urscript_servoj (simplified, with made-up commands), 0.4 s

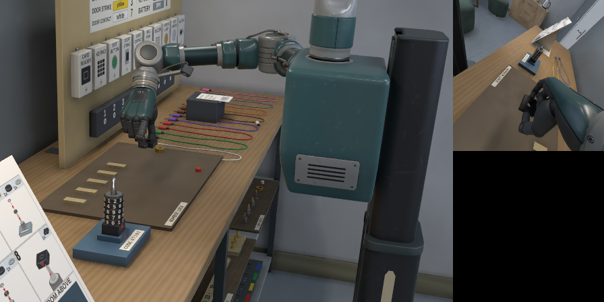R joints 87 70 -92 91 127 -79 -73, 465 -281 116, -11 1 -99, -1 100 1, 19, tips 17 23 107, 17 69 108, 6 45 63, -10 42 56, -22 42 51. Torso joints 646. Base. Camera 16 1088 605, 17 -93 -32, -98 -20 6
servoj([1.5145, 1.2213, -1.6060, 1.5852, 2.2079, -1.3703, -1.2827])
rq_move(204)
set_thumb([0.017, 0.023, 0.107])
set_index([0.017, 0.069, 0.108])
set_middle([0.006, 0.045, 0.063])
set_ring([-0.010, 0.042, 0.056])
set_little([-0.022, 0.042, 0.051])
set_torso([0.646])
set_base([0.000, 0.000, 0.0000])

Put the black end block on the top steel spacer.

servoj([1.5800, 1.2758, -1.6390, 1.8189, 2.1230, -1.1088, -0.8443])
rq_move(244)
set_thumb([0.017, 0.030, 0.104])
set_index([0.018, 0.061, 0.105])
set_ring([-0.011, 0.043, 0.055])
set_little([-0.021, 0.042, 0.051])
set_base([0.000, 0.000, 0.0001])
